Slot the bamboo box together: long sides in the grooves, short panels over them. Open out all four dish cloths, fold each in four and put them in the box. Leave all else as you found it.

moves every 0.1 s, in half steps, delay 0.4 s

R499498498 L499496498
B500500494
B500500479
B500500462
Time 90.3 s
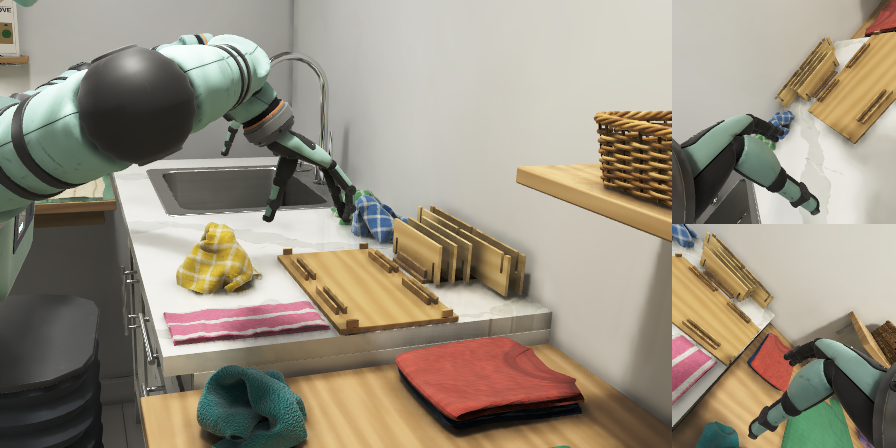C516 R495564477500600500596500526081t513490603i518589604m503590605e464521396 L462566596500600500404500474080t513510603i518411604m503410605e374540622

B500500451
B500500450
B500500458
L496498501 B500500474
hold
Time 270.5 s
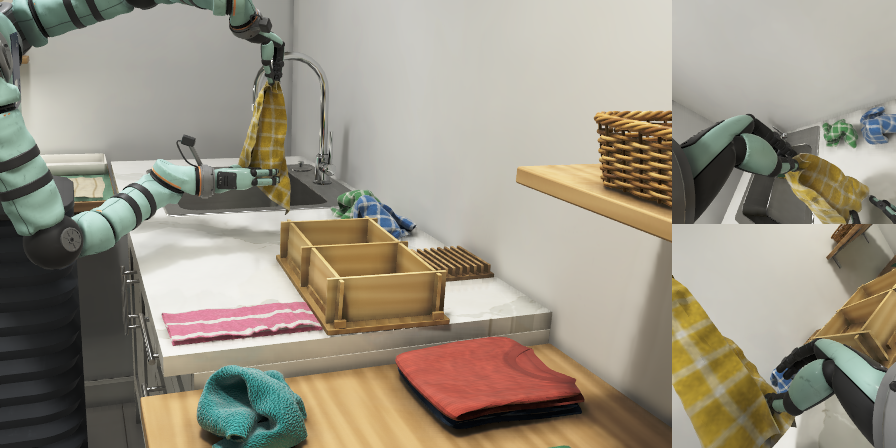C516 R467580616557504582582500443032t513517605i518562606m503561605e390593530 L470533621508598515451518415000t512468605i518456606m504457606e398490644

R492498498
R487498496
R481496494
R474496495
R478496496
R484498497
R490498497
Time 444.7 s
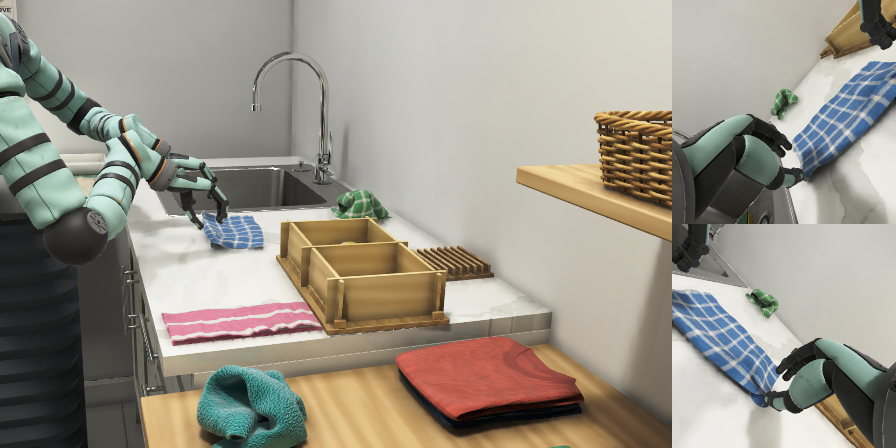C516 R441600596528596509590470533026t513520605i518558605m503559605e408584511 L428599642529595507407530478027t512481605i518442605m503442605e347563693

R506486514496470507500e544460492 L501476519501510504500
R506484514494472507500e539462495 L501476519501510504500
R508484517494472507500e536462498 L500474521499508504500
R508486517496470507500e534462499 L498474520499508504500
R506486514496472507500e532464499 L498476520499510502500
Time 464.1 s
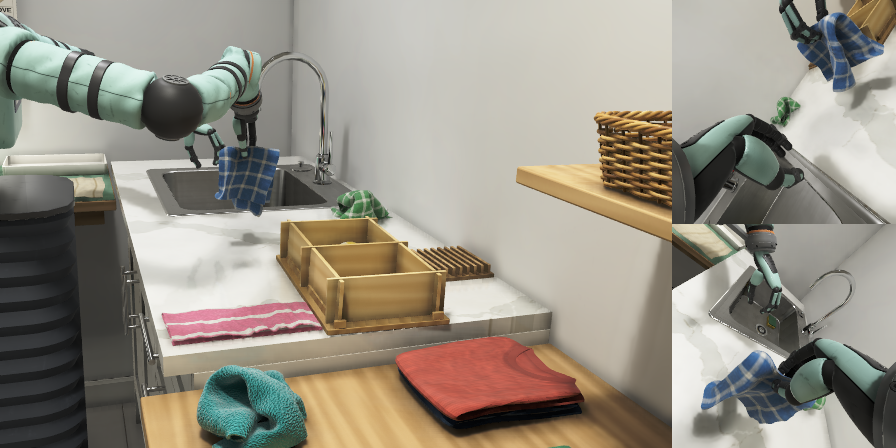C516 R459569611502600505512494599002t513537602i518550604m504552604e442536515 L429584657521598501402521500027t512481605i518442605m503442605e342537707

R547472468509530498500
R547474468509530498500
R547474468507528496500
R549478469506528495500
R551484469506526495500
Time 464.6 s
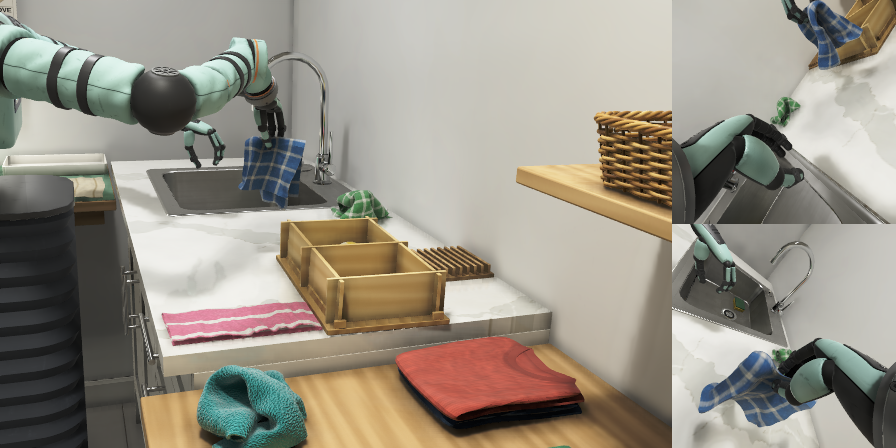C516 R473562602506599511540487591002t513537602i518550604m504552604e441532506 L429584657521598501402521500027t512481605i518442605m503442605e342537707

R553492470506524495500
R554498472504524495500
R556498473504522493500
R556498473504522493500
R556498473504522493500
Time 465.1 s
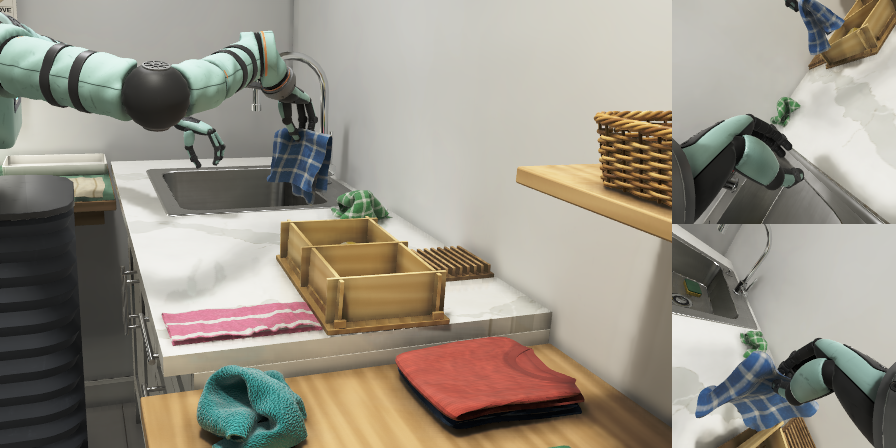C516 R488558594513598515561480577002t513537602i518550604m504552604e440531502 L429584657521598501402521500027t512481605i518442605m503442605e342537707

R556498473504522493500
R556500473504522493500
R556500473504522493500
R556498473504524493500
R556496473504524493500
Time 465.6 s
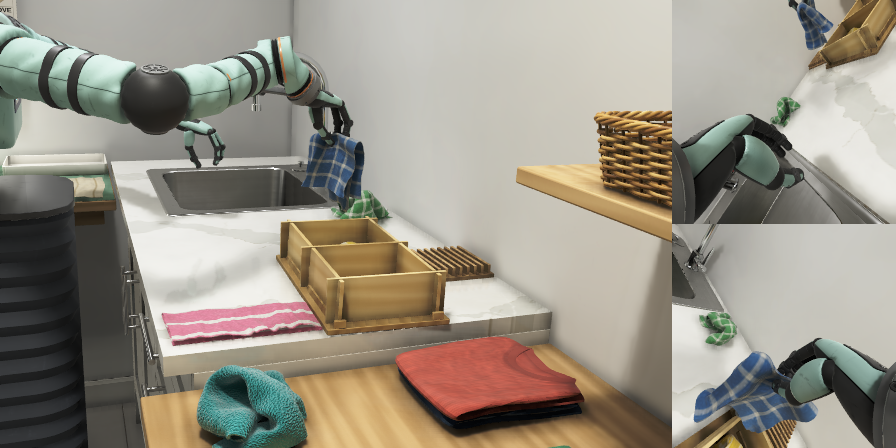C516 R504558586521597515575474561002t513537602i518550604m504552604e440532502 L429584657521598501402521500027t512481605i518442605m503442605e342537707

R556498473504522493500
R556498473504522493500
R554498474504522493500
R551500475504520493500
R536508484504514495500
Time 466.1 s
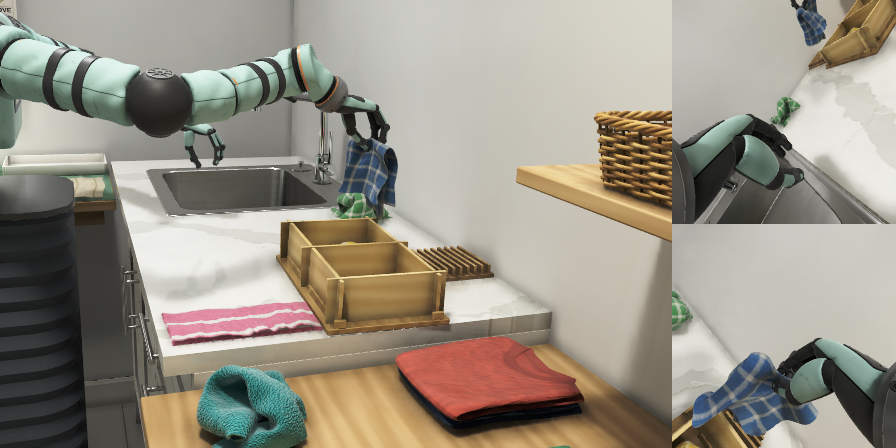C516 R521559578530595513584468543002t513537602i518550604m504552604e441533506 L429584657521598501402521500027t512481605i518442605m503442605e342537707

R521516492501508496500
R509522497501504498500
R502524499
R502526501
R502528501
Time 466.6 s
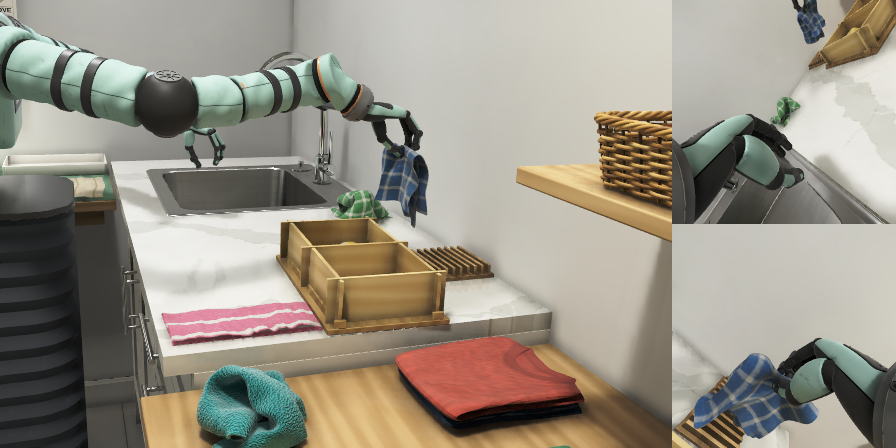C516 R533561573536593511588463529002t513537602i518550604m504552604e442535512 L429584657521598501402521500027t512481605i518442605m503442605e342537707

R500528500
R500526500
R500520500
R500514500
hold
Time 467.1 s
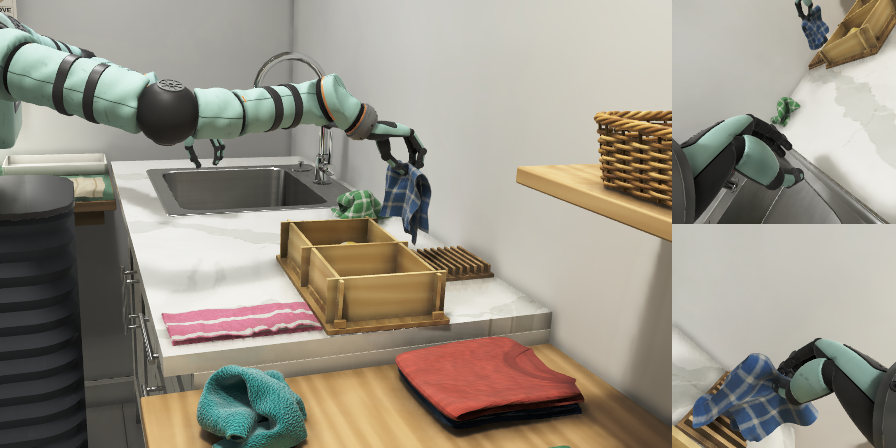C516 R534570573536593511588462528002t513537602i518550604m504552604e441538514 L429584657521598501402521500027t512481605i518442605m503442605e342537707

hold
hold
hold
hold
hold
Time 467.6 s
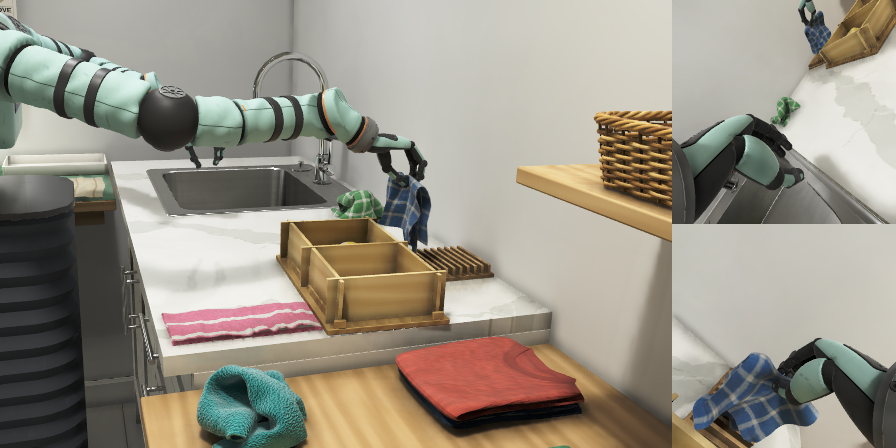C516 R535573573536593511588462528002t513537602i518550604m504552604e441540515 L429584657521598501402521500027t512481605i518442605m503442605e342537707

hold
hold
hold
R495502496
R493508496
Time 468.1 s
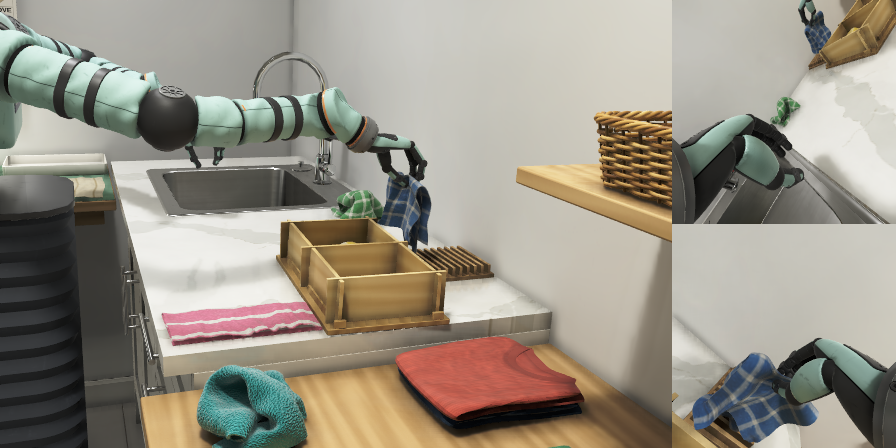C516 R535573573536593511588462528002t513537602i518550604m504552604e441540515 L429584657521598501402521500027t512481605i518442605m503442605e342537707

R491512495
R487516496
R483516495
R481514492
R478510491499500502500
R474510490499500504500
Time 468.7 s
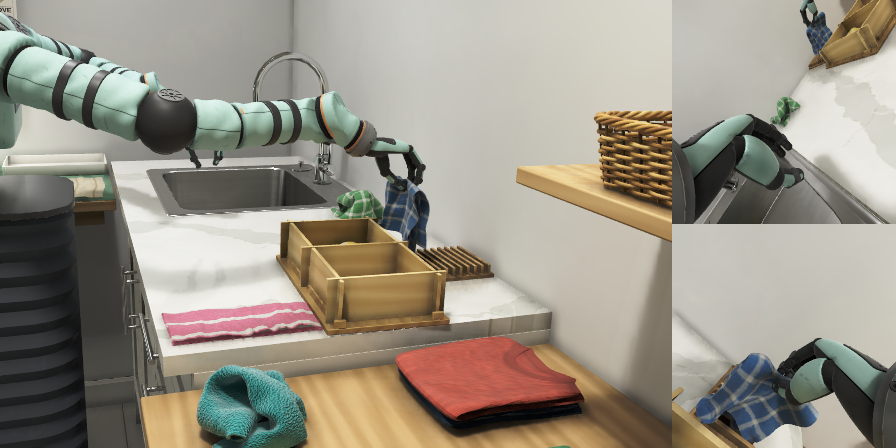C516 R534576573536593511588462528002t513537602i518550604m504552604e440542514 L429584657521598501402521500027t512481605i518442605m503442605e342537707

R473510492
R473510492499500502500e495504482
R472508490499500504500
R472508490499500504500
R471508492499500504500
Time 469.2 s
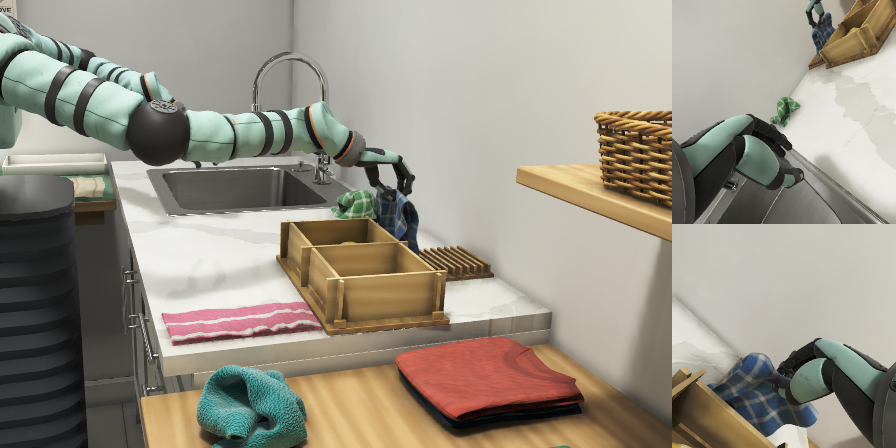C516 R528581571534593511589464528002t513537602i518550604m504552604e438546508 L429584657521598501402521500027t512481605i518442605m503442605e342537707

R469508491498500506500
R468506488498500506500
R468506488498500506500
R467506490498500508500
R470506489498500508500
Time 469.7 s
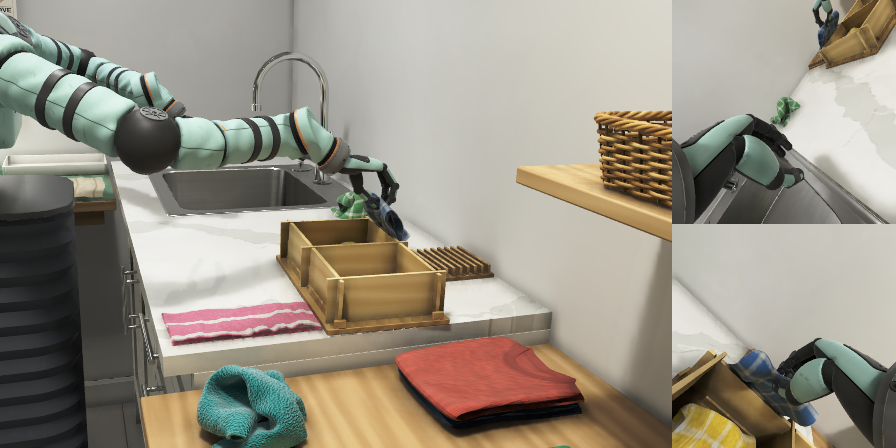C516 R521584569532594510590467528002t513537602i518550604m504552604e435547502 L429584657521598501402521500027t512481605i518442605m503442605e342537707

R470506489498500506500
R469506491498500506500
R470506489498500508500
R470504489498500508500
R471502492497500510500
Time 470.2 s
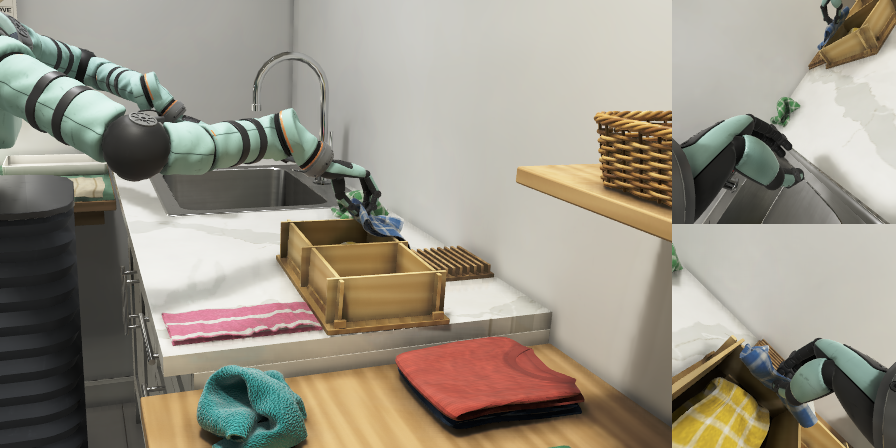C516 R512587566526596508592473529002t513537602i518550604m504552604e433548496 L429584657521598501402521500027t512481605i518442605m503442605e342537707

R474502490497500512500
R474502490497500512500
R473502492497500512500
R477502493497498510500
R483500495498500506500
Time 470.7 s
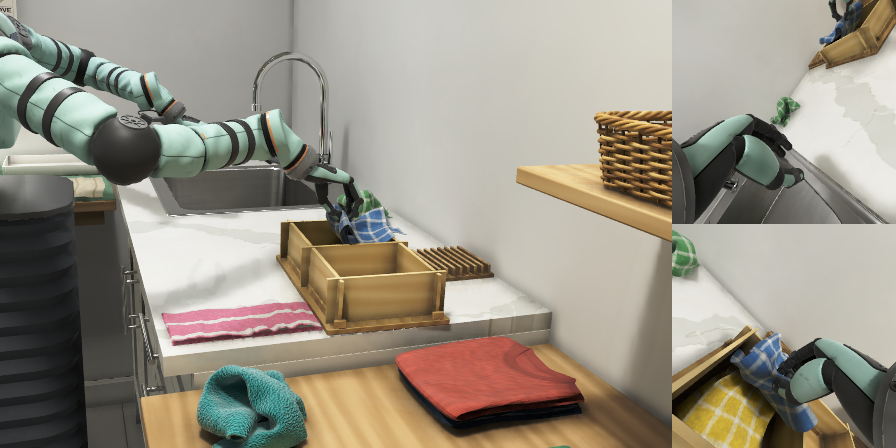C516 R504589564519598506594481529002t513537602i518550604m504552604e431548492 L429584657521598501402521500027t512481605i518442605m503442605e342537707

R490498497499500504500
hold
hold
hold
hold
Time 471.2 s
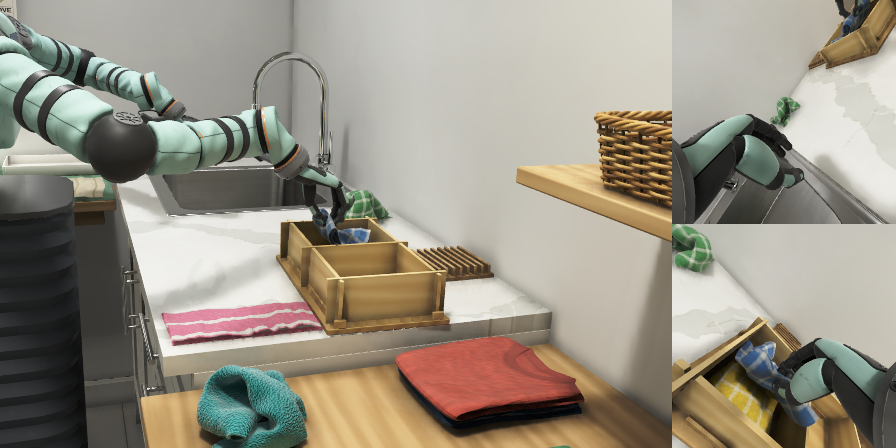C516 R499590562510599504595489529002t513537602i518549604m504552604e431547491 L429584657521598501402521500027t512481605i518442605m503442605e342537707

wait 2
R497498497499500502500
R493500494498500506500e504490501
R490504491497500510500
R488506490495500511500
R489506488494500513500 L498498499
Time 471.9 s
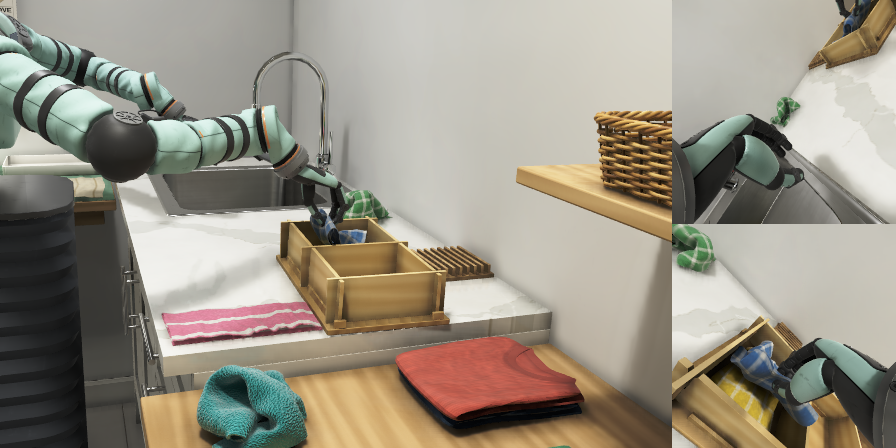C516 R498590562509600503595490530002t513537602i518549604m504552604e431547491 L429584657521598501402521500027t512481605i518442605m503442605e342537707

R489506488496500513500
R492506491497500512500
R496508493497500512500
R501510496497500510500
R502510499498500508500
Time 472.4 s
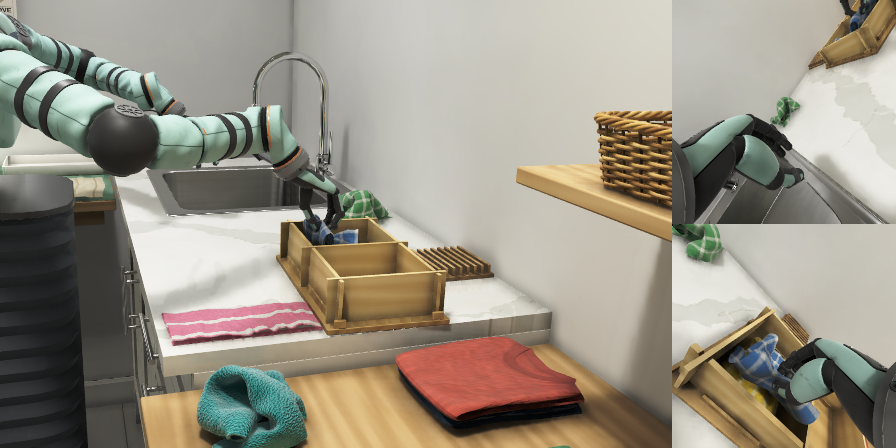C516 R496593559498600500595502530002t513537602i518549604m504552604e432544490 L429584657521598501402521500027t512481605i518442605m503442605e342537707

R502510499496500507500
R504510499496500507500
R504508501498500506500
R504508501499500504500
R504508501
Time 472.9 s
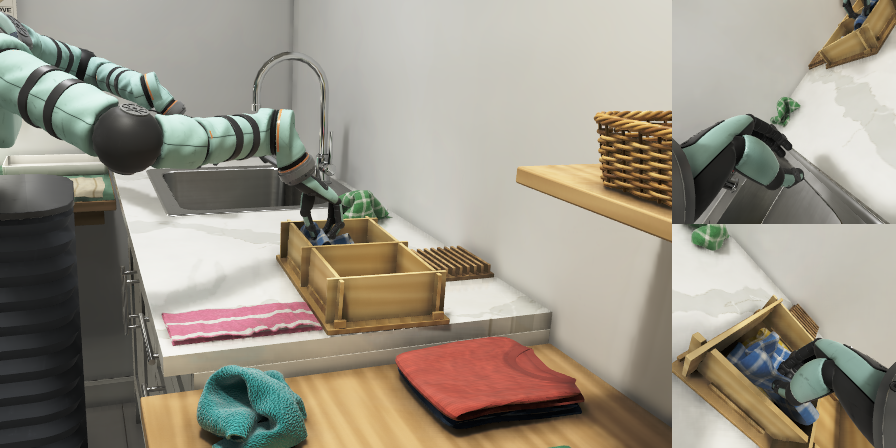C516 R496596558489599497595512530002t513537602i518549604m504552604e433545493 L429584657521598501402521500027t512481605i518442605m503442605e342537707

R504506501499500502500
R504504499499500504500
R502504501
hold
hold
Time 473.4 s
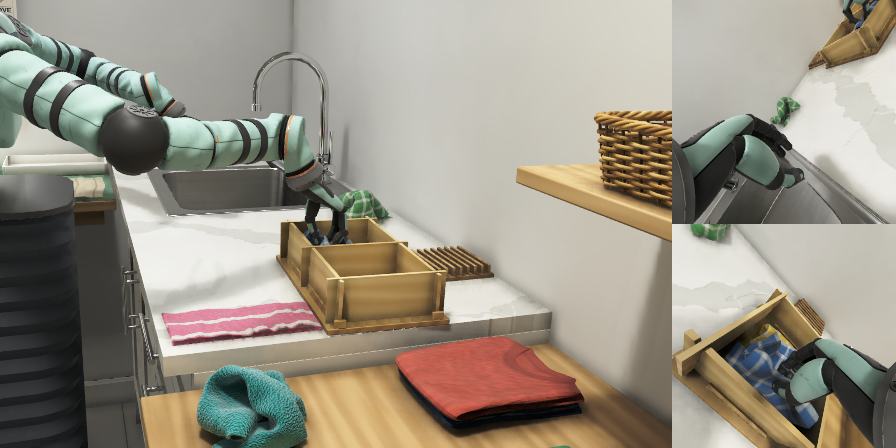C516 R497599558485599495594516530002t513537602i518549604m504552604e434545496 L429584657521598501402521500027t512481605i518442605m503442605e342537707

hold
Rt501507498i500494498
Rt501499500i500498499m500500501
Rt500491502i500503501m500501501
Rt500488502i500505501m500502501
Rt500489502
Rt500494501
R498496499
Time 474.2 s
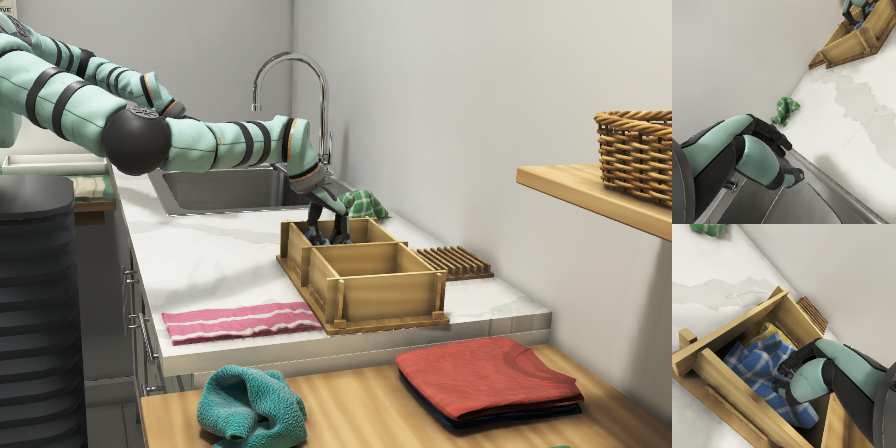C516 R498600559484599495594517530003t513536602i518549604m504553604e434546497 L429584657521598501402521500027t512481605i518442605m503442605e342537707

hold
hold
R498496499
hold
hold
R500496500
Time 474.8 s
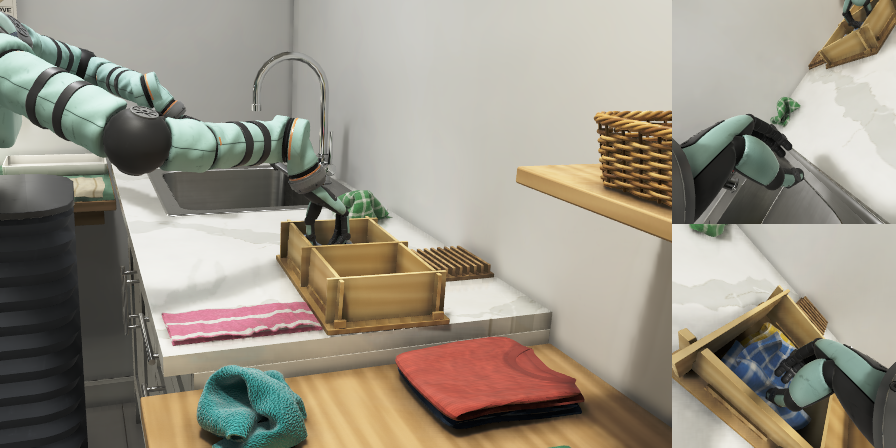C516 R498600559484599495594517530018t513524604i518554605m504554605e434546498 L429584657521598501402521500027t512481605i518442605m503442605e342537707

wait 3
R497492497
R497488497
R498484499501500498500
R498480501
R498478499501500498500
R498480499
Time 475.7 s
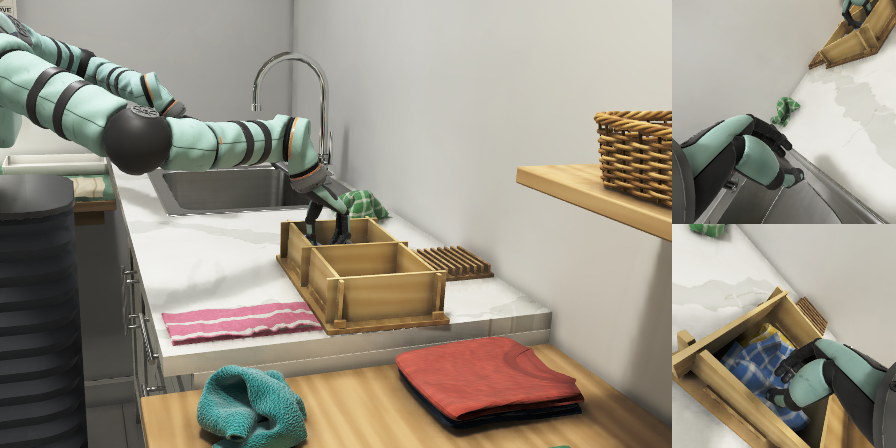C516 R498599558484599495594517530018t513524604i518554605m504554605e434545497 L429584657521598501402521500027t512481605i518442605m503442605e342537707

R498480499501500498500
R498478499501500496500
R500476500502500494500
R500476500502500494500
R502474501504500493500
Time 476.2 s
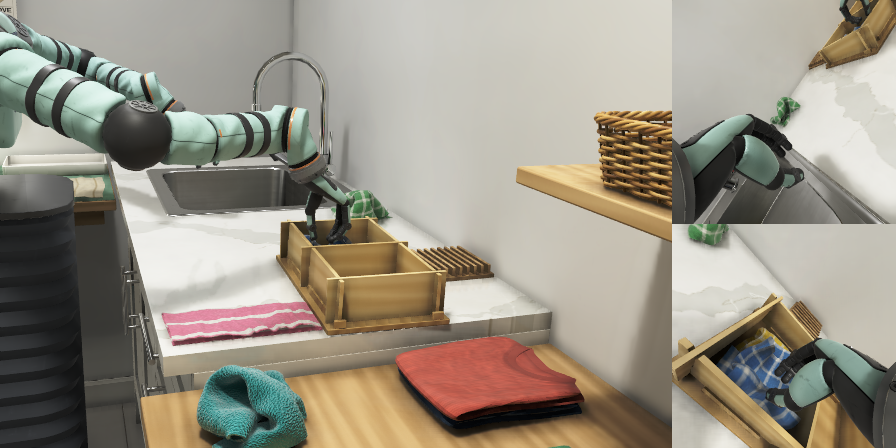C516 R498595559485599495594515530018t513524604i518554605m504554605e435543496 L429584657521598501402521500027t512481605i518442605m503442605e342537707

R502470501505500489500
R502470501503500488500
R504472501503500488500
R504476501503500490500
R500482500502500494500
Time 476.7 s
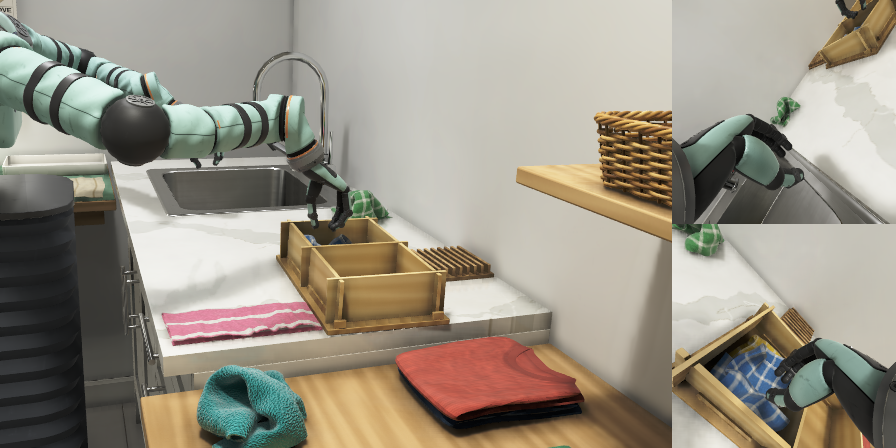C516 R499588559492600498595509530018t513524604i518554605m504554605e434541494 L429584657521598501402521500027t512481605i518442605m503442605e342537707

R501490498501500496500
hold
hold
R495500503498500506500t500497500i500503500m500503500
R493506504496500513500t500496500i500504500m500504500
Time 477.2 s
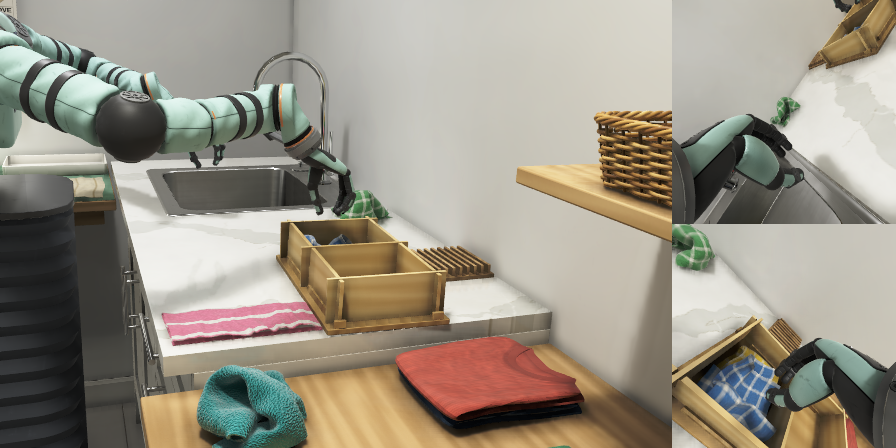C516 R501583559500600500595500530018t513524604i518554605m504554605e434540492 L429584657521598501402521500027t512481605i518442605m503442605e342537707

R491510508494500519500
R491512510491500524500
R490514512490500526500
R488514511492500527500
R489514509492500527500
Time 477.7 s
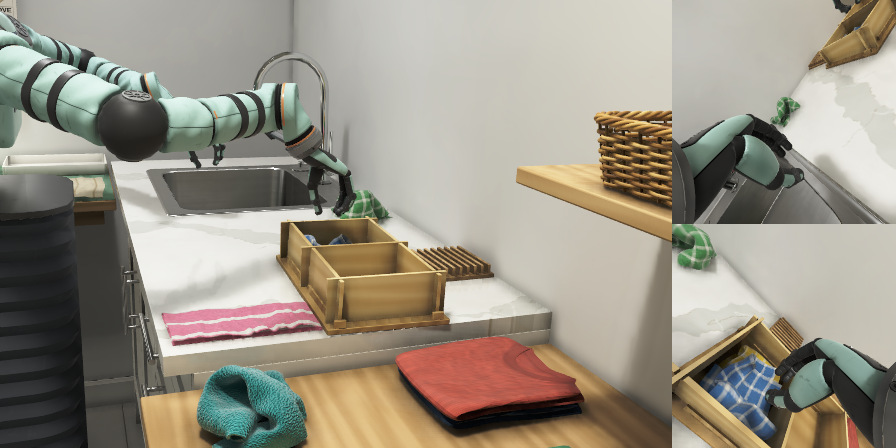C516 R500584560493600498595507530024t513521604i518557605m504557605e435540495 L429584657521598501402521500027t512481605i518442605m503442605e342537707

R489516509490500526500
R489516509491500524500
R489514509492500521500
R492516506494500515500
R496516501498500508500
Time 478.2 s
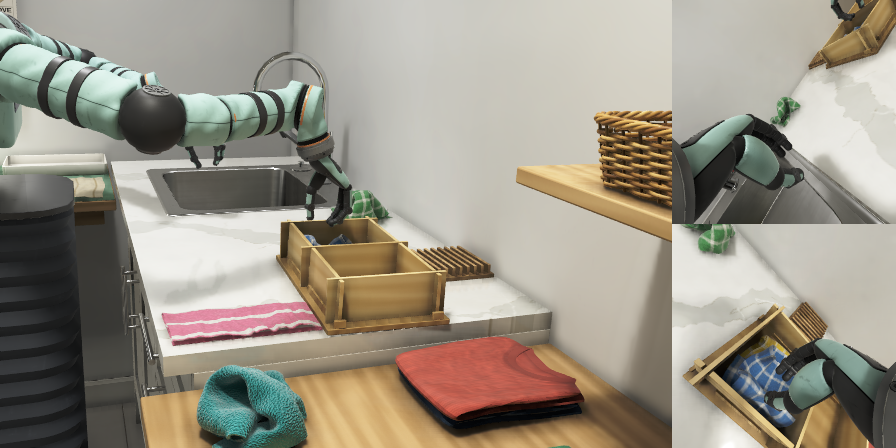C516 R497589563468594490590533529026t513520604i518558605m504558605e440539507 L429584657521598501402521500027t512481605i518442605m503442605e342537707

R497518497499500504500
R497518497
R496516499499500502500
R496514499
R498514499
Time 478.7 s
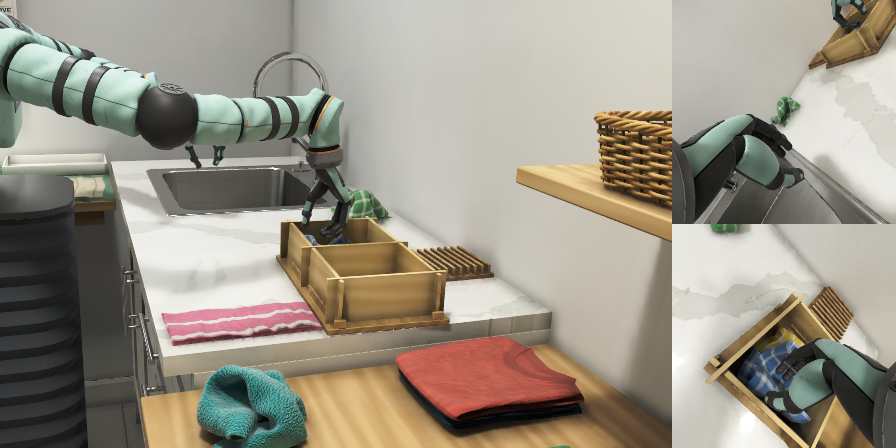C516 R495594564454588486584548526026t513520604i518558605m504558605e441540514 L429584657521598501402521499027t512481605i518442605m503442605e342537707

R498512499500500500500
R499510498
R499510498
R498508499
R496506499
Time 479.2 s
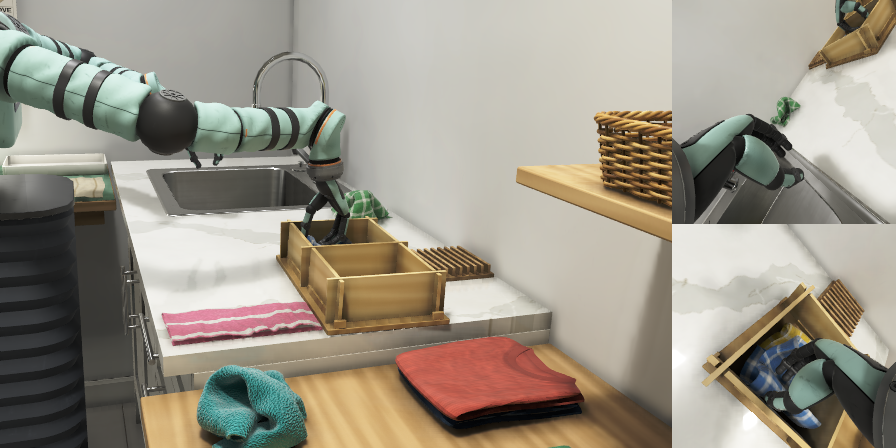C516 R494599564453587485583550526026t513520604i518558605m504558605e440542516 L429584657521598501402521499027t512481605i518442605m503442605e342537707

hold
hold
hold
hold
R498498499
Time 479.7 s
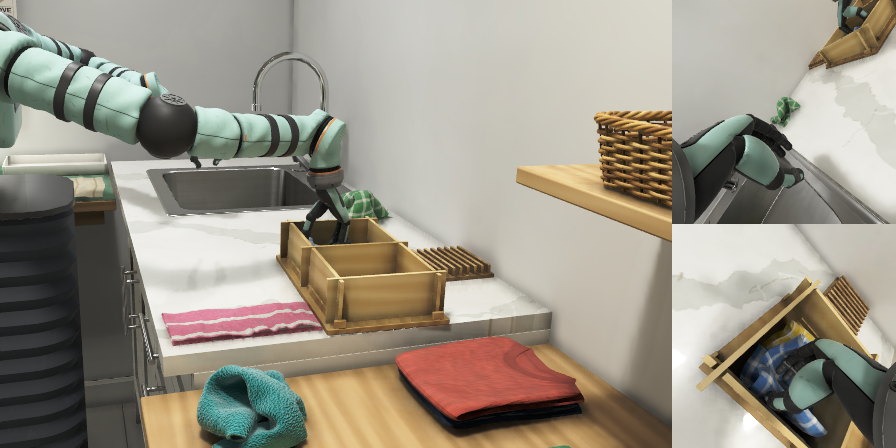C516 R494602564453587485583550526026t513520604i518558605m504558605e440543517 L429584657521598501402521500027t512481605i518442605m503442605e342537707

R498500499
R498502499
hold
R497500497
R497498497
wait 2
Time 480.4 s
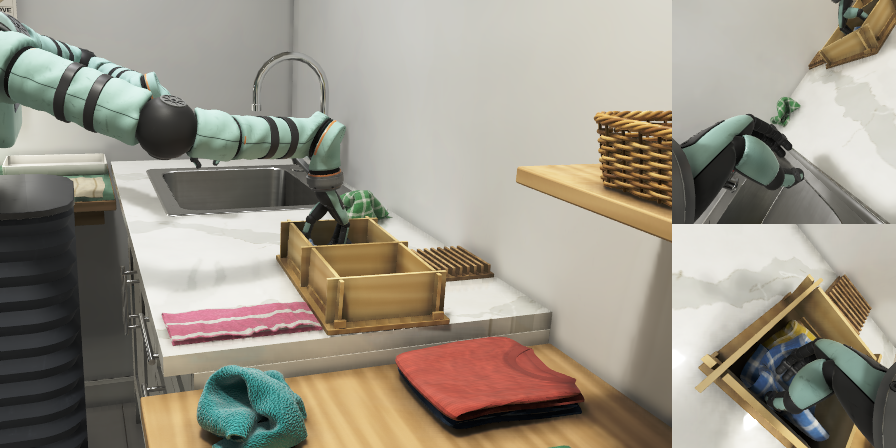C516 R495603564453587485583550526026t513520604i518558605m504558605e440544517 L429584657521598501402521500027t512481605i518442605m503442605e342537707

Rt500505500i500495500m500496500
hold
Rt500505500i500495500m500496500
Rt500504500i500495500m500495500
Rt500504500i500495500
Rt500504500i500495500m500495500
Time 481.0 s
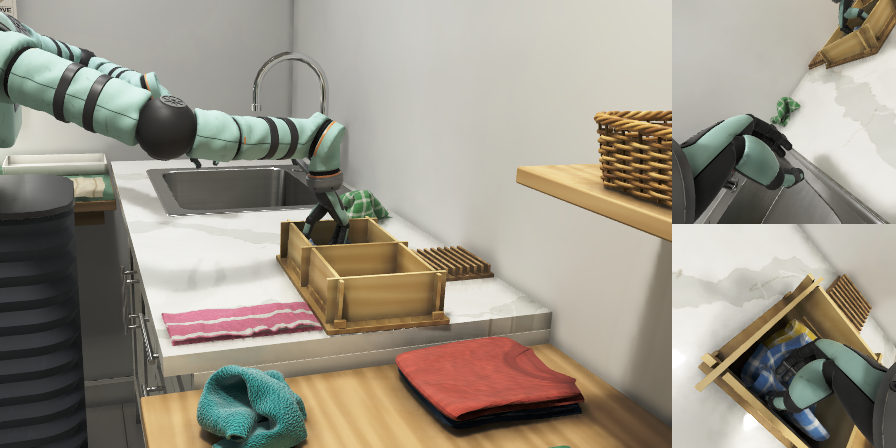C516 R494603564453587485583550526020t513523604i518555605m504556605e440544517 L429584657521598501402521500027t512481605i518442605m503442605e342537707

Rt500504500i500495500m500495500
Rt500505500i500495500m500495500
Rt500505500i500494500m500495500
Rt500505500i500494499m500495500
Rt500506500i500492498m500495500
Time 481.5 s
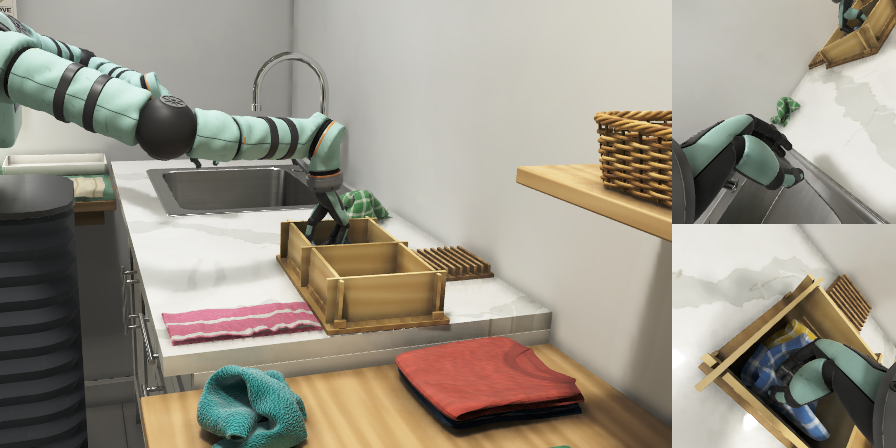C516 R494603564453587485583550526007t513529605i518548606m504549605e440544517 L429584657521598501402521500027t512481605i518442605m503442605e342537707

Rt500508500m500494500
Rt500503499m500493499
Rt501510497i498494498m500496498
Rt501518495i498490496m500493496
Rt502520495i498489496m500493497
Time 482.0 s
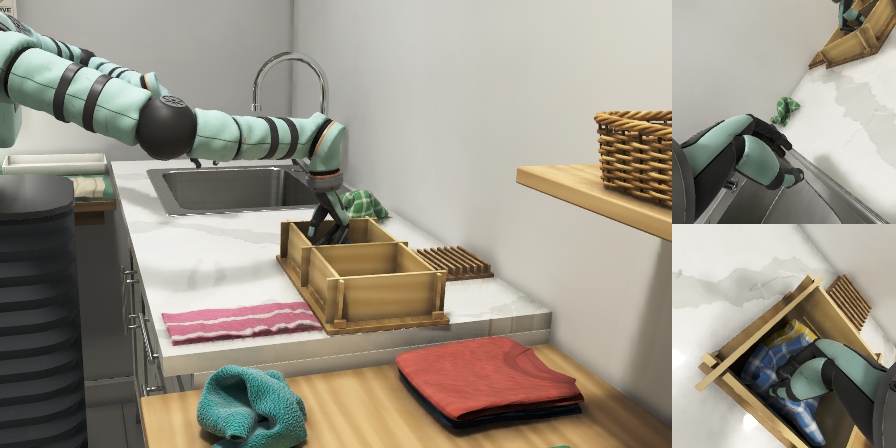C516 R494603564453587485583550526000t512531606i519543606m504544607e440544517 L429584657521598501402521500027t512481605i518442605m503442605e342537707

hold
Rm501492496
Rt502520495m501491496
hold
hold
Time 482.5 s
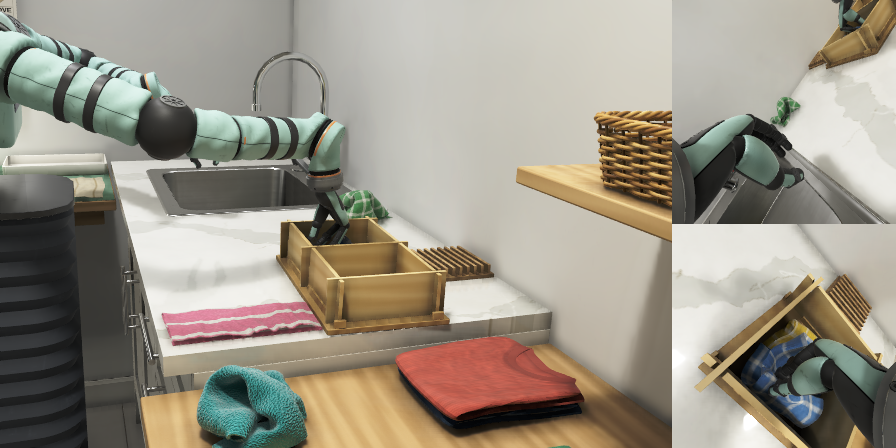C516 R494603564453587485583550526000t512531606i519542606m502543608e440544517 L429584657521598501402521500027t512481605i518442605m503442605e342537707

hold
hold
hold
R498494499501500498500t503523493i498487495m502491495
R500488500501500496500t503524492
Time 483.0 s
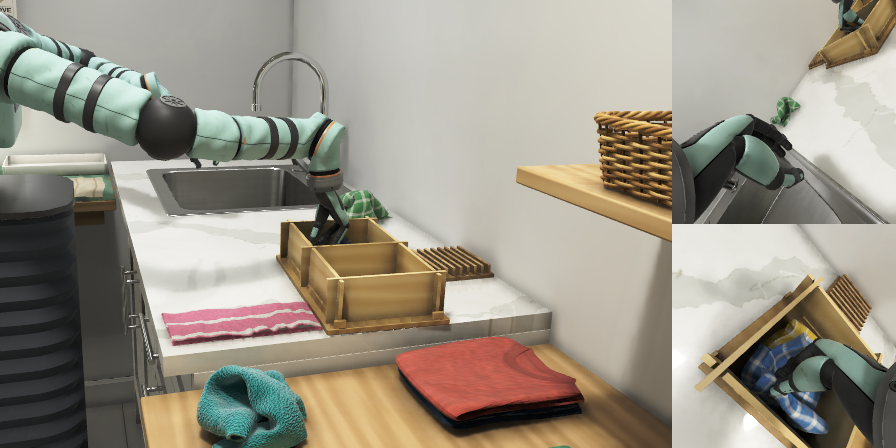C516 R494603564453587485583550526000t511531606i519542606m502543608e440544517 L429584657521598501402521500027t512481605i518442605m503442605e342537707

R502484499502500494500m503490495
R502482499502500492500i501486494
R502480499503500490500
R504480499503500490500
R504484501504500495500
R502488501503500497500
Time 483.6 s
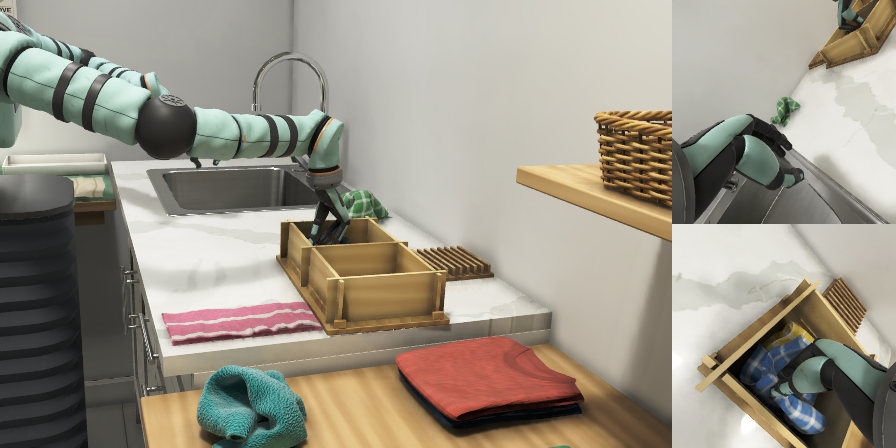C516 R495601564456589486584547527000t510531606i515543606m504543608e440543515 L429584657521598501402521500027t512481605i518442605m503442605e342537707

hold
hold
R496496499
hold
hold
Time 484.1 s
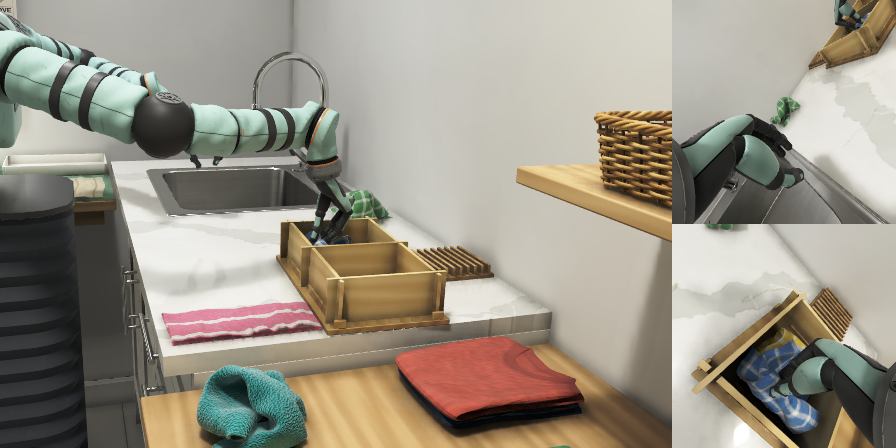C516 R497598565461591488587541528000t510531606i514543606m506543608e440542512 L429584657521598501402521500027t512481605i518442605m503442605e342537707

R500490500501500496500
R502484501502500492500
R502476499503500490500
R504470499504500487500
R504468499505500485500
R504470499506500487500
